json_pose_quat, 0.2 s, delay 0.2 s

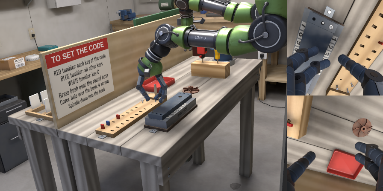R 338 -368 193, 0 0 -100, -4 100 0, 72, tips 0 -45 145, 12 44 147, -12 44 147. L 439 76 98, 4 1 -100, 100 -2 4, 24, tips 0 14 146, 12 -38 147, -12 -16 146. Base. Camera 197 1098 490, 24 -91 -34, -97 -22 -10
{"right": {"position": [0.338, -0.368, 0.193], "rotation": [0.001, 0.022, -1.000, 0.001], "gripper": 0.072, "thumb": [0.000, -0.045, 0.145], "index": [0.012, 0.044, 0.147], "middle": [-0.012, 0.044, 0.147]}, "left": {"position": [0.439, 0.076, 0.098], "rotation": [0.010, 0.715, 0.699, 0.020], "gripper": 0.024, "thumb": [0.000, 0.014, 0.146], "index": [0.012, -0.038, 0.147], "middle": [-0.012, -0.016, 0.146]}, "base": [0.000, 0.000, 0.000]}

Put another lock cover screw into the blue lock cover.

{"right": {"position": [0.338, -0.369, 0.192], "thumb": [0.000, -0.046, 0.145], "middle": [-0.012, 0.045, 0.146]}, "left": {"position": [0.458, -0.043, 0.097], "rotation": [0.003, 0.775, 0.632, 0.004], "gripper": 0.023, "thumb": [0.000, 0.015, 0.146]}}
